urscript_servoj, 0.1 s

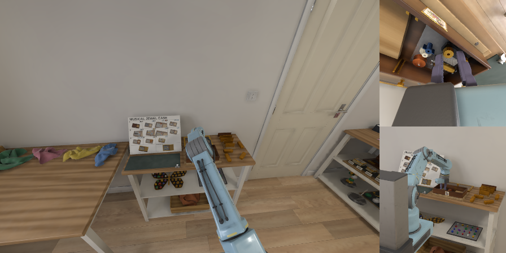R joints -17 67 -31 59 12 73 99, 735 51 853, 1 1 -100, -75 67 0, 25. Torso joints 526. Base. Camera 29 176 1536, 85 -8 -52, -10 -100 0
servoj([-0.2992, 1.1634, -0.5387, 1.0226, 0.2177, 1.2732, 1.7233])
rq_move(168)
set_torso([0.526])
set_base([0.000, 0.000, 0.0000])

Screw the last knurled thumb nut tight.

servoj([-0.2556, 1.1511, -0.4174, 0.9972, 0.0898, 1.2558, 1.2937])
